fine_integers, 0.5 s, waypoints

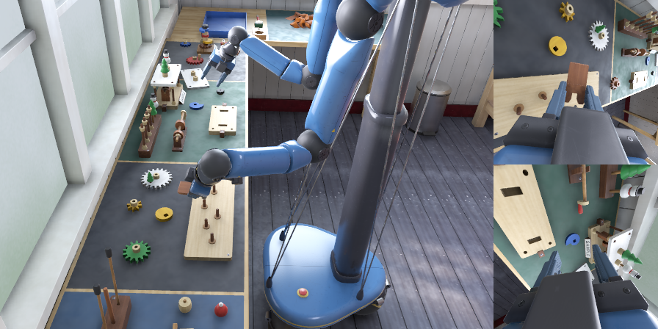R 488 -342 993, 48 -14 -87, 88 7 47, 60. L 491 312 962, 30 -54 -79, -20 -84 50, 35. Base. Camera 367 1290 1774, -2 -80 -59, -100 0 3
48817,-34231,99336,18478,19136,3229,6000,49062,31198,96188,25372,-1538,4746,3499,0,0,0

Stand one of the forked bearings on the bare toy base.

48816,-34232,99332,18478,19138,3237,6000,47562,16124,96217,23470,4767,1108,2511,-11,-10,-2
